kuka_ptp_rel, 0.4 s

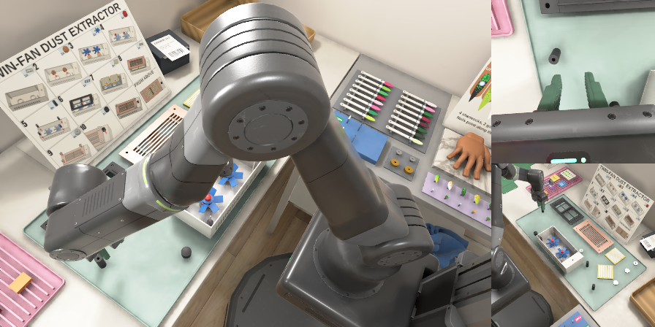R joints -38 48 86 0 48 36, 505 259 90, -1 -1 -100, 3 -100 1, 32. Torso joints 470. Base. Camera 205 380 790, 21 -54 -82, -85 -51 12

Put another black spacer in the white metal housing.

PTP_REL {A1 -0.84, A2 3.31, A3 -5.62, A4 0.08, A5 2.10, A6 0.79}
